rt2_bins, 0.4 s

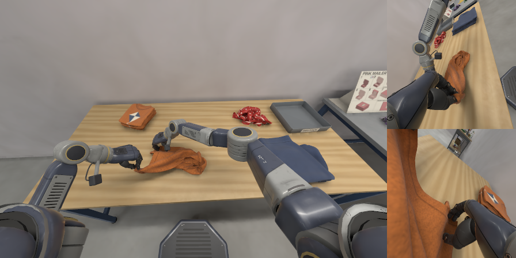R 527 187 845, 0 -1 -100, 18 98 -1, 37, tips 15 21 125, 24 73 126, 6 73 125, -10 40 66, -22 39 59. L 360 250 972, 0 -1 -100, -56 83 -1, 0, tips 15 -41 125, 24 -50 126, 6 -47 126, -10 -43 56, -22 -42 51. Base. Head 0 49. Camera 112 2 1503, 66 0 -75, 0 -100 0

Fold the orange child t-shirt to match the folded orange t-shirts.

0 128 128 126 128 128 128 157 128 128 128 128 128 128 128 128 128 128 128 128 128 128 128 128 128 128 128 128 128 255 128 128 128 128 128 128 128 128 128 128 128 128 128 128 128 128 128 128 128 128
